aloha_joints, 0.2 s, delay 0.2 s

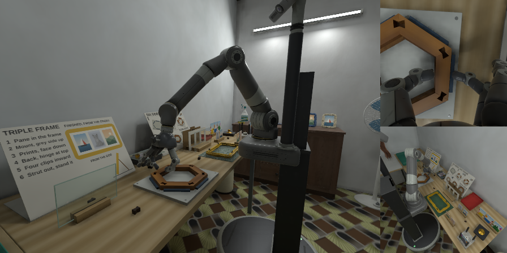R joints -53 31 -9 104 13 42 18, 435 455 32, 1 25 -97, 100 -3 0, 38, tips 0 -32 158, 30 113 166, 0 29 160, -30 114 166. Torso joints 655. Base. Camera -61 1073 361, 48 -86 -16, -87 -49 0
[-0.929, 0.547, -0.156, 1.821, 0.232, 0.737, 0.317, 0.25, 0.000, -0.032, 0.158, 0.030, 0.113, 0.166, 0.000, 0.029, 0.160, -0.030, 0.114, 0.166, 0.655, 0.000, 0.000, 0.000]

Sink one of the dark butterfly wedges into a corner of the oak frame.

[-0.931, 0.541, -0.158, 1.819, 0.226, 0.746, 0.319, 0.30, 0.000, -0.035, 0.158, 0.030, 0.123, 0.158, 0.000, 0.033, 0.160, -0.030, 0.125, 0.157, 0.655, 0.000, 0.000, 0.000]
